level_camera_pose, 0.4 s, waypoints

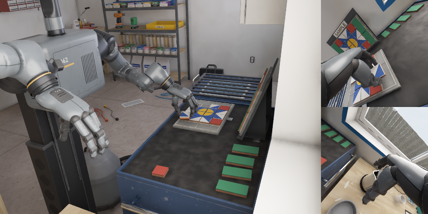R -205 326 545, 0 100 0, 90 0 -45, 96, tips 17 -13 122, 29 106 123, 6 107 125, -18 107 121. L 73 536 1077, 17 99 0, -91 16 38, 40, tips 17 -16 124, 26 -72 125, 6 -72 125, -14 -42 57. Base. Camera 597, -3 42 91, 100 7 0
R449581386500600500590500455096t500500500i500500500m500500500r500500500 L518634519517599500409516538040t500500500i500500500m500500500r500500500 B500500500

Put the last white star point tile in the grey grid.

L536635545523597499412521543025t501490499i500506499m500504499r500501500
